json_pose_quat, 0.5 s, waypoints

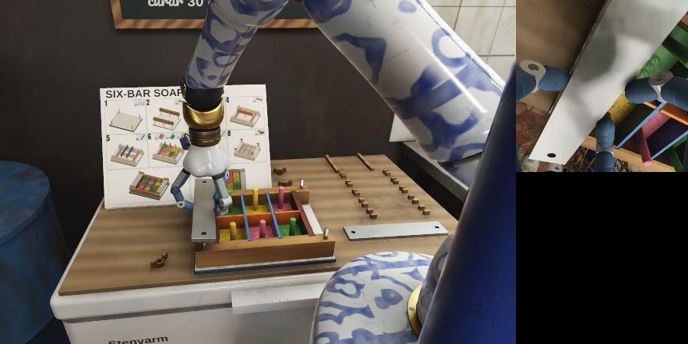R 425 327 940, 0 1 -100, 1 -100 -1, 48, tips 0 -38 137, 22 17 132, -24 17 133. Base. Camera -184 301 1336, 88 -11 -46, -12 -99 1
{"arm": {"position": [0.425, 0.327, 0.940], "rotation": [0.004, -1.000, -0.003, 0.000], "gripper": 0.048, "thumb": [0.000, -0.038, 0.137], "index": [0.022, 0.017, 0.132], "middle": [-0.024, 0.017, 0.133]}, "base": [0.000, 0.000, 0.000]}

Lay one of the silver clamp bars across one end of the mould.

{"arm": {"position": [0.425, 0.327, 0.920], "rotation": [0.003, -1.000, -0.002, 0.001], "gripper": 0.033, "thumb": [0.000, -0.029, 0.135], "index": [0.021, 0.012, 0.130], "middle": [-0.022, 0.012, 0.131]}}
